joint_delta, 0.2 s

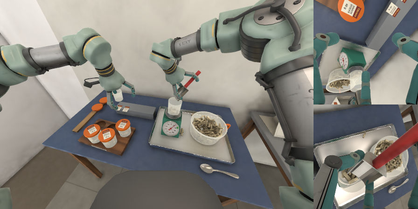R joints 126 4 -130 81 -112 101 0, 609 -138 1076, 35 -52 -78, -84 -54 -2, 89, tips 0 -11 147, 68 41 144, -54 42 145. L joints 112 40 -92 107 -117 106 79, 516 172 1069, 26 -6 -96, 69 71 14, 97, tips 0 56 147, 49 -28 147, -49 -28 147. Torso joints 324. Base. Head 0 40. Camera 112 2 1368, 76 0 -65, 0 -100 0

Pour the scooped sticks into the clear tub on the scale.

R499501499501499499501485t500522486i498490502m505479502 L500500500500500500500501t500501500i501500500m500500500 B500500500 E500500
